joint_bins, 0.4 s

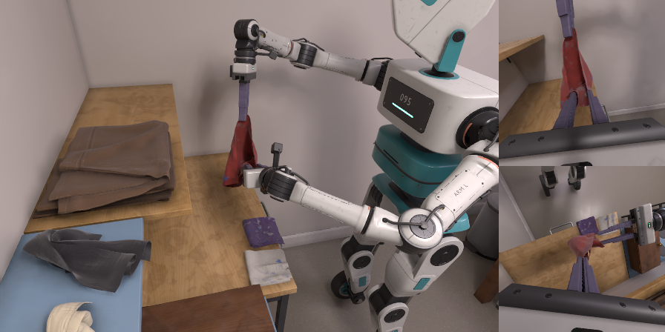R joints 98 30 -72 64 -84 101 -118, 583 -179 1135, 7 24 -97, 41 88 25, 2. L joints 61 24 -60 71 -66 56 -66, 571 -58 1013, 6 -91 -41, -100 -5 -4, 28. Torso joints 403. Base. Camera 764 756 1575, -18 -81 -55, -98 20 3

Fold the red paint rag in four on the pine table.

128 128 128 128 128 128 128 10 136 138 131 152 126 124 148 62 128 128 128 128
